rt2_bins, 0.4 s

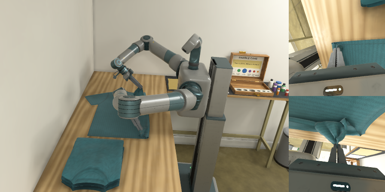R 390 -299 121, -73 -4 -68, 5 -100 0, 4. L 352 195 60, -50 -3 -87, 87 3 -50, 2. Base. Camera 294 1627 977, 3 -90 -44, -100 -6 6

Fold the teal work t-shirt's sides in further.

0 137 127 103 128 139 128 250 135 128 118 127 148 130 255 128 128 128
